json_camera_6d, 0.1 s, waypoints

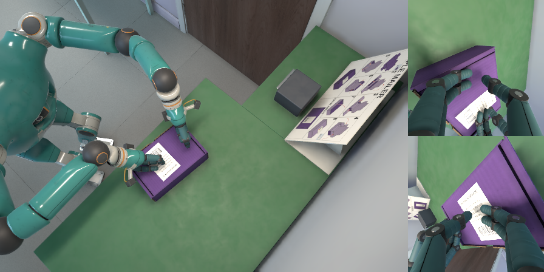R -152 90 1101, 61 18 77, -78 30 55, 15, tips 0 -16 145, 12 16 147, -12 17 147. L -61 15 1125, 23 76 61, 26 55 -79, 17, tips 0 19 145, 12 -15 146, -12 -15 145. Base. Camera 1159, -4 -32 -95
{"right": {"position": [-0.152, 0.090, 1.101], "rotation": [0.133, 0.937, -0.324, -0.781, 0.301, 0.548], "gripper": 0.015, "thumb": [0.000, -0.016, 0.145], "index": [0.012, 0.016, 0.147], "middle": [-0.012, 0.017, 0.147]}, "left": {"position": [-0.061, 0.015, 1.125], "rotation": [0.938, -0.340, 0.068, 0.258, 0.554, -0.792], "gripper": 0.017, "thumb": [0.000, 0.019, 0.145], "index": [0.012, -0.015, 0.146], "middle": [-0.012, -0.015, 0.145]}, "base": [0.000, 0.000, 0.000]}

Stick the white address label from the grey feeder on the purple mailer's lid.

{"right": {"position": [-0.147, 0.105, 1.093], "rotation": [0.117, 0.938, -0.325, -0.788, 0.287, 0.545], "gripper": 0.021, "thumb": [0.000, -0.016, 0.145], "index": [0.012, 0.025, 0.149], "middle": [-0.012, 0.021, 0.148]}, "left": {"position": [-0.059, 0.019, 1.133], "rotation": [0.938, -0.339, 0.073, 0.261, 0.551, -0.793], "gripper": 0.023, "thumb": [0.000, 0.018, 0.145], "index": [0.012, -0.021, 0.147], "middle": [-0.012, -0.021, 0.147]}, "base": [0.000, 0.000, 0.000]}
